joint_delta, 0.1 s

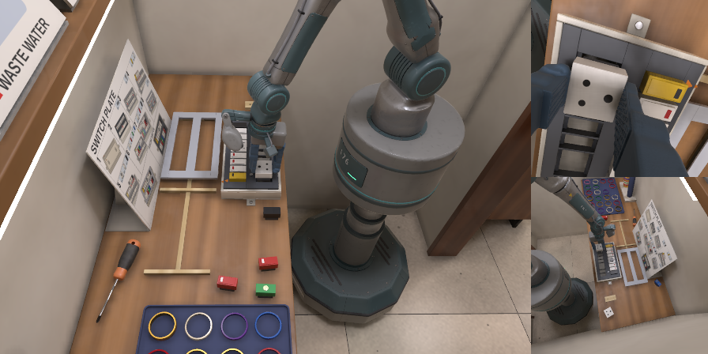R joints 3 26 128 -6 21 116, 464 -30 933, 9 -4 -100, 91 -40 9, 44. Torso joints 226. Base. Camera 766 616 1731, -30 -57 -76, -91 42 4

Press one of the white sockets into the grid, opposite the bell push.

R502503503512493487490 B500500500
